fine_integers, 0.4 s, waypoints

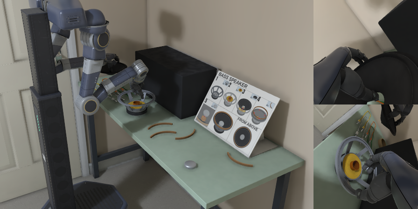R 347 -98 144, 35 3 -94, 1 100 3, 48, tips 15 15 125, 24 79 125, 6 78 125, -10 40 66, -21 40 59. L 383 292 177, 44 36 -82, -63 -53 -57, 80, tips 15 2 125, 24 -92 126, 6 -92 125, -10 -43 56, -22 -42 51. Base. Camera -470 -1647 930, 46 77 -44, 86 -51 0
34676,-9762,14403,164,27876,466,4818,1535,1515,12463,2390,7853,12539,644,7815,12530,-996,4046,6557,-2121,3957,5897,38327,29187,17720,-23312,10980,-3525,7981,1451,245,12484,2382,-9238,12588,598,-9235,12534,-1030,-4320,5561,-2205,-4207,5078,0,0,0

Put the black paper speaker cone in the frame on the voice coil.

34693,-9779,14390,153,27880,458,4823,1542,1593,12466,2392,7832,12537,640,7820,12526,-1002,4049,6537,-2093,3961,5906,38344,29169,17734,-23326,10976,-3517,6511,1478,-666,12587,2301,-8808,12564,595,-8883,12526,-1045,-4351,5546,-2131,-4122,5129,-3000,-10873,15
